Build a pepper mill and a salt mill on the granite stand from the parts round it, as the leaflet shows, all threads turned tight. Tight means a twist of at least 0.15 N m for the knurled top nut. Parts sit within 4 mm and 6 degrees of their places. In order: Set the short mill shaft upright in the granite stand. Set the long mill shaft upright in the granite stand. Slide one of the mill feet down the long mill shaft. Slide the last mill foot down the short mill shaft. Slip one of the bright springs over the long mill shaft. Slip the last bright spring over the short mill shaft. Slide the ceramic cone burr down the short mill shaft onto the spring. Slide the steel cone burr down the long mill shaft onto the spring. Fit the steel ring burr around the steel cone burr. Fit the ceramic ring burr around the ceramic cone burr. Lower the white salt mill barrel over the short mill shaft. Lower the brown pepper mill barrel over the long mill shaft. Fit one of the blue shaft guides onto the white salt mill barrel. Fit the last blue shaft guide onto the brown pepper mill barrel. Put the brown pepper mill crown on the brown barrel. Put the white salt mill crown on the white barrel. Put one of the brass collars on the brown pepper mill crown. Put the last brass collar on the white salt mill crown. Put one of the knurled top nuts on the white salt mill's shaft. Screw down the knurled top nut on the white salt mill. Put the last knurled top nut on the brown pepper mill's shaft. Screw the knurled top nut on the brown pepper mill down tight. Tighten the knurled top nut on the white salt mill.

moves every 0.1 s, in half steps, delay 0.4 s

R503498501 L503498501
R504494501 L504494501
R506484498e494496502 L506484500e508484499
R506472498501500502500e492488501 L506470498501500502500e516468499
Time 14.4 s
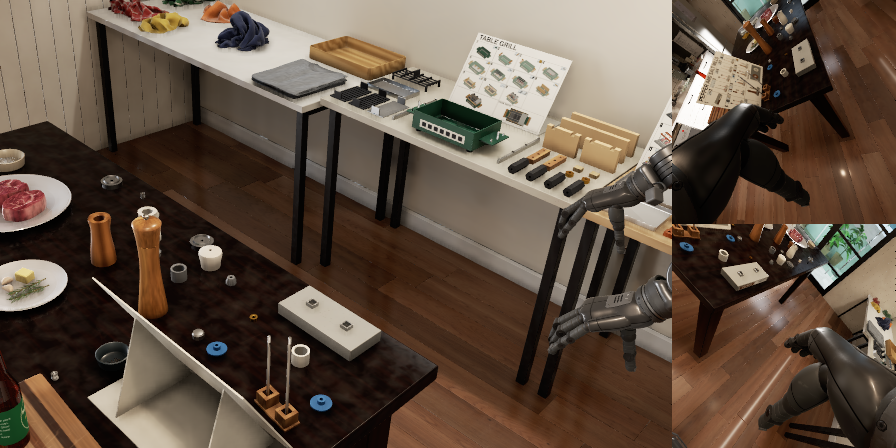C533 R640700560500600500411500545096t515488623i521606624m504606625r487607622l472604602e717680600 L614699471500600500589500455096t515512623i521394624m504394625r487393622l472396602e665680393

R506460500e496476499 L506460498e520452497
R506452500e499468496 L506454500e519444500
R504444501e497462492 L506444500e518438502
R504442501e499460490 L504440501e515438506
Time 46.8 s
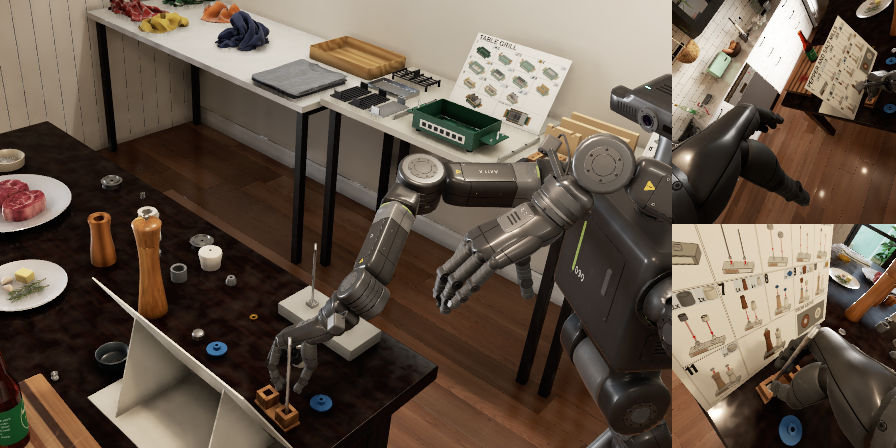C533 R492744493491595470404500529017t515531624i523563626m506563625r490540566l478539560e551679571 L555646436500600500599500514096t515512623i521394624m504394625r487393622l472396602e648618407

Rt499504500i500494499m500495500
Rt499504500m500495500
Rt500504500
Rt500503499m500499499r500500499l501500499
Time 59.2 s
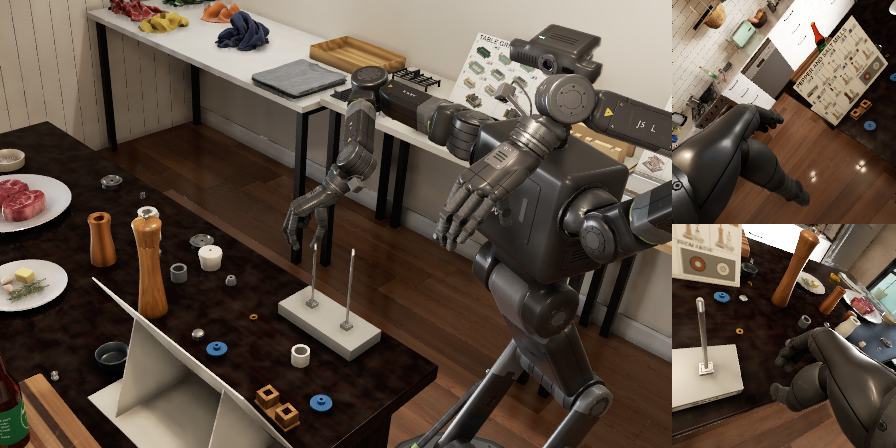C533 R490738603497598478402494483024t515527624i524566625m506566625r490541566l478539560e523678695 L557646480500600500587500549096t515512623i521394624m504394625r487393622l472396602e654619486

B509444538
B508447535
B507450534
B507456530
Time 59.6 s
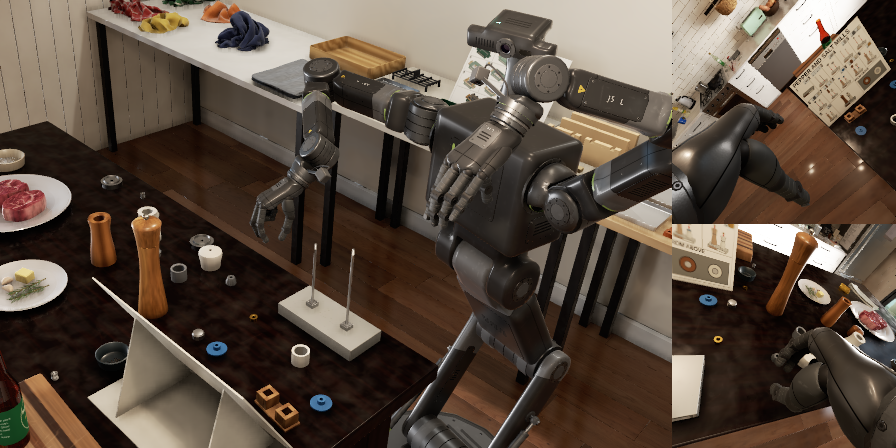C533 R474738608500598478404494472024t515527624i524566625m506566625r490541566l478539560e501678702 L554646494500600500581500558096t515512623i521394624m504394625r487393622l472396602e651619507

B506461526
B505466523
B504473518
B503480514
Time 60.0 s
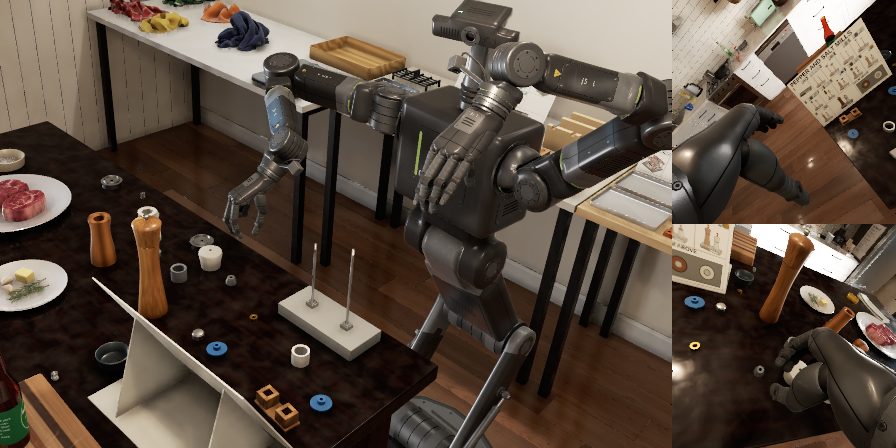C533 R459738611502598478408494462024t515527624i524566625m506566625r490541566l478539560e475678708 L550646506500600500575500566096t515512623i521394624m504394625r487393622l472396602e645619530

B502486509
R505498496500500500500 B501492506
hold
hold
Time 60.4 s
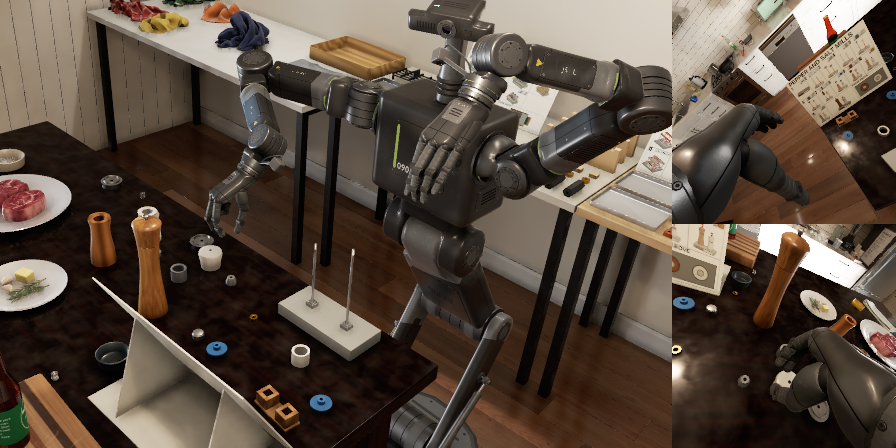C533 R449738612504598478410494456024t515527624i524566625m506566625r490541566l478539560e456678710 L547646513500600500571500571096t515512623i521394624m504394625r487393622l472396602e639619546

R500498500
hold
hold
hold
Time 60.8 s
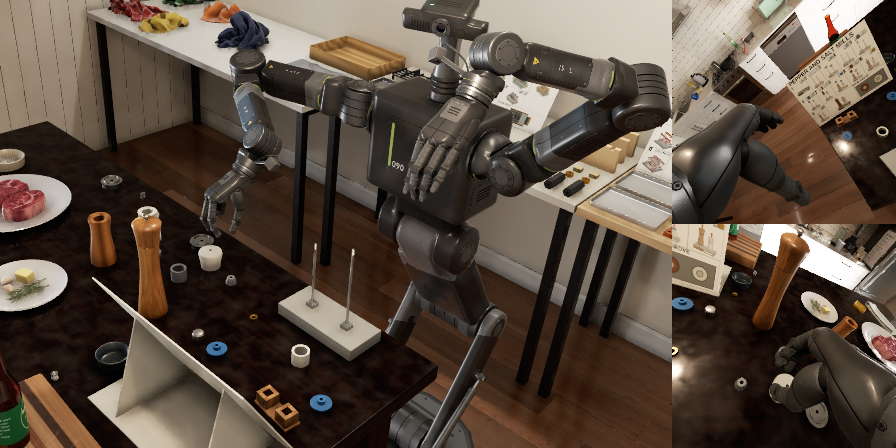C533 R448738612504598478411494455024t515527624i524566625m506566625r490541566l478539560e453678710 L547646514500600500570500572096t515512623i521394624m504394625r487393622l472396602e639619548

Rt500499501i500502501
Rt500491502i499512502m499494496
Rt499477502i497525502m499479476
Rt500468499i494530499m500478460
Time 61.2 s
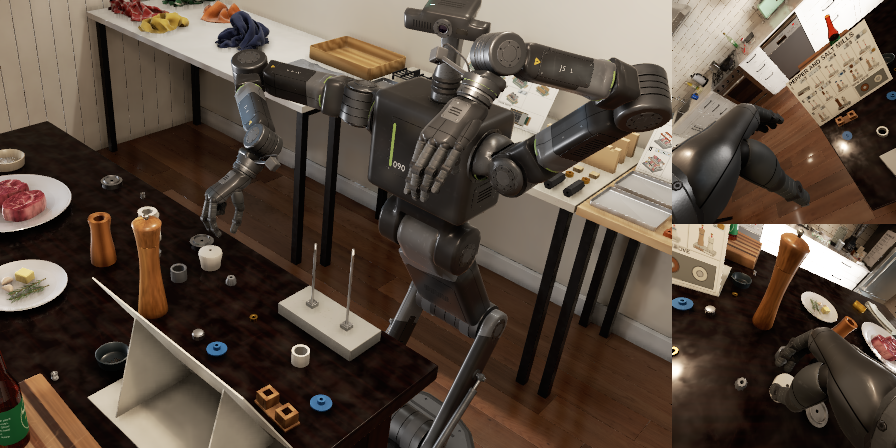C533 R448738612504598478411494455024t515527624i524566625m506566625r490541566l478539560e453678710 L547646514500600500570500572096t515512623i521394624m504394625r487393622l472396602e638619548

Rt500471497i495526496m501487460
Ri494515496m501498475
hold
Rm500501496
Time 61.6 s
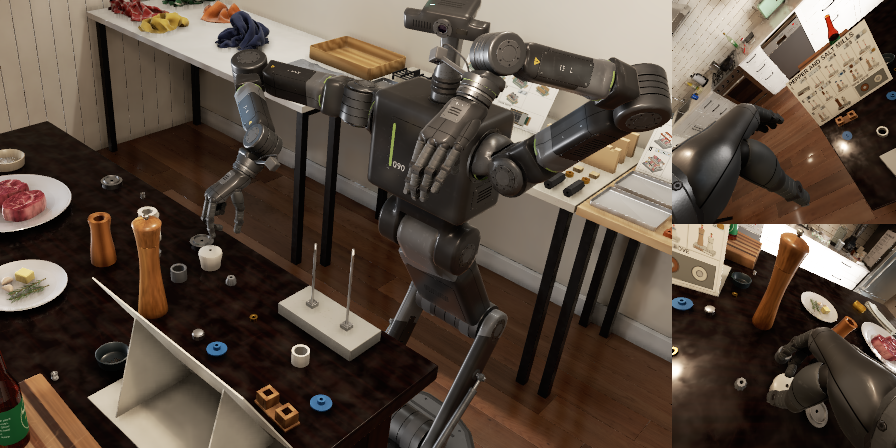C533 R448738612504598478411494455041t514512626i522586628m505549609r490541566l478539560e453678710 L547646514500600500570500572096t515512623i521394624m504394625r487393622l472396602e638619548

hold
R497498503500502500500t500509501i500495502
R493500509500504500500t500511501i500489502
R482500521497508499500t500512501i500489502
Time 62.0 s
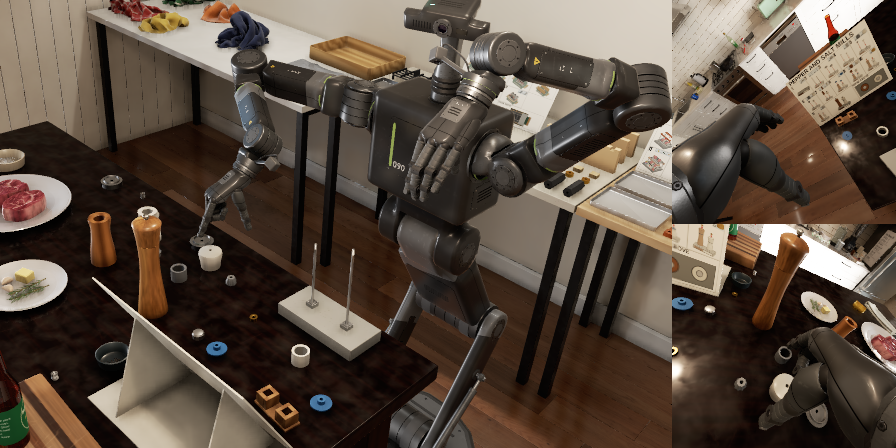C533 R448738612504598478411494455071t515489623i515606624m506543575r490541566l478539560e453678710 L547646514500600500570500572096t515512623i521394624m504394625r487393622l472396602e638619548

R468500536497514499500t500505500i500489500
R453498554495522498500t500504500i500497500
R441498569495526498500t500504500i500497500
R432500579495530498500i500498500
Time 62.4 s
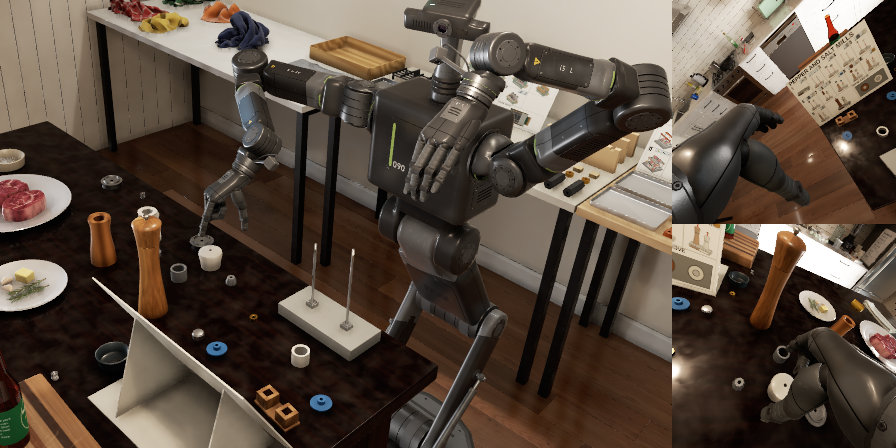C533 R446738614504597478409494458055t515499624i515596626m506544574r490541566l478539560e455678712 L547646514500600500570500572096t515512623i521394624m504394625r487393622l472396602e638619548

R427500583495530498500m500500498r500500498l501500498
R425502583495530498500m500499500r500499500l501500500
R424502586495530498500t500503500i500499500m500500499r500500499l500500499
R427504583493532498500t500500499m500500501r500500501l500500501e542510534
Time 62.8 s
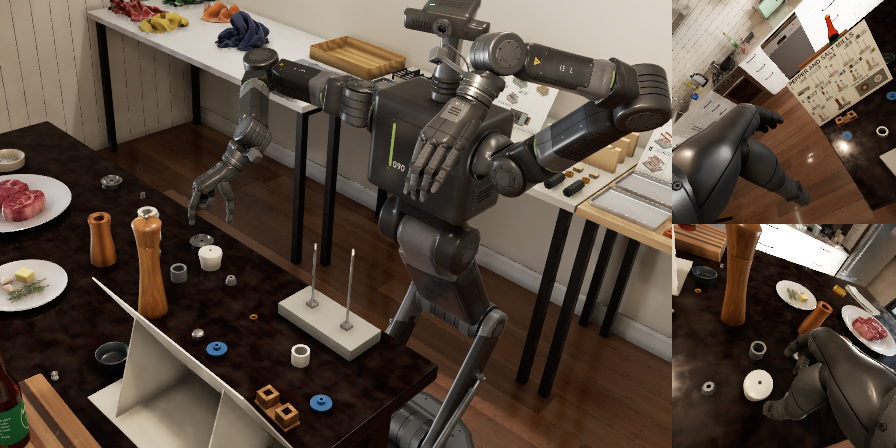C533 R434738627501597474403494475047t515504625i515590626m506544574r490541566l478539560e463680724 L547646514500600500570500572096t515512623i521394624m504394625r487393622l472396602e638619548

R429504582491536499500t500502500i500498500m500500499r500500499l500500499e535512528
R430504579492538501500t500498500i500501500m500500501r500500501l500500501e526508519
R430506579492538501500t500499500e519506512
R430506577492538501500i500501500e514506510
